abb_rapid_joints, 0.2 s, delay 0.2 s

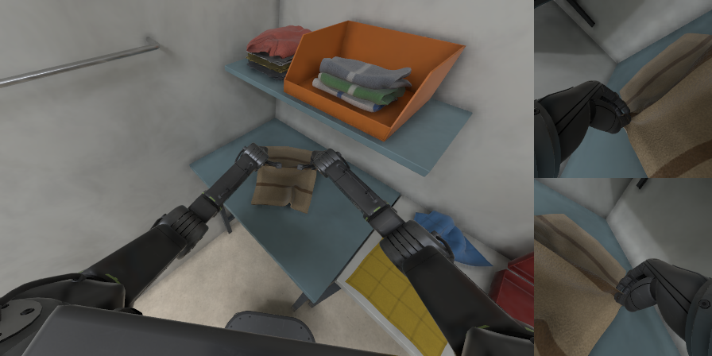R joints 47 16 -52 65 12 -52 46, 683 -111 841, 18 0 -98, 98 -1 18, 2, tips 14 36 102, 18 50 105, 4 51 105, -11 46 103, -24 48 92. L joints 41 6 -37 62 1 -54 37, 683 92 839, 17 1 -98, -98 -1 -17, 0, tips 13 -37 102, 17 -50 105, 3 -49 104, -11 -45 103, -23 -47 91. Torso joints 756. Base. Head 7 50. Camera 131 9 1421, 63 8 -77, 12 -99 0
T_ROB_R: MoveAbsJ [46.6,15.7,-51.6,64.6,11.6,-52.4,45.9], vmax, fine, tool0;
T_ROB_R: g_MoveTo 2.1;
T_ROB_R: Set_thumb [14.0,35.9,102.4];
T_ROB_R: Set_index [17.8,50.3,105.1];
T_ROB_R: Set_middle [3.8,51.0,105.0];
T_ROB_R: Set_ring [-11.0,46.1,102.6];
T_ROB_R: Set_little [-23.6,47.7,92.2];
T_ROB_L: MoveAbsJ [41.2,6.5,-36.6,62.5,0.8,-54.4,36.6], vmax, fine, tool0;
T_ROB_L: g_MoveTo 0.3;
T_ROB_L: Set_thumb [13.5,-36.8,102.1];
T_ROB_L: Set_index [17.4,-50.1,105.2];
T_ROB_L: Set_middle [3.0,-49.2,104.4];
T_ROB_L: Set_ring [-10.8,-45.3,102.5];
T_ROB_L: Set_little [-23.3,-47.0,91.4];
Set_torso [756.1];
Set_base [0.0,0.0,0.0];
Set_head [7.0,50.4];

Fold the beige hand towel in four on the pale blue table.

T_ROB_R: MoveAbsJ [40.4,21.3,-49.9,78.7,-1.3,-49.2,53.5], vmax, fine, tool0;
T_ROB_R: g_MoveTo 0.0;
T_ROB_R: Set_thumb [14.6,46.5,98.2];
T_ROB_R: Set_index [17.3,41.3,102.1];
T_ROB_R: Set_middle [3.8,46.0,103.0];
T_ROB_R: Set_ring [-11.0,46.4,102.6];
T_ROB_R: Set_little [-23.5,48.2,92.2];
T_ROB_L: MoveAbsJ [33.0,9.6,-36.5,78.6,-13.0,-54.2,45.8], vmax, fine, tool0;
T_ROB_L: g_MoveTo 0.0;
T_ROB_L: Set_thumb [14.8,-47.6,98.0];
T_ROB_L: Set_index [16.9,-41.0,102.1];
T_ROB_L: Set_middle [4.0,-45.2,103.4];
T_ROB_L: Set_ring [-10.8,-44.3,102.5];
T_ROB_L: Set_little [-23.3,-45.7,91.4];
Set_base [0.0,0.2,0.0];
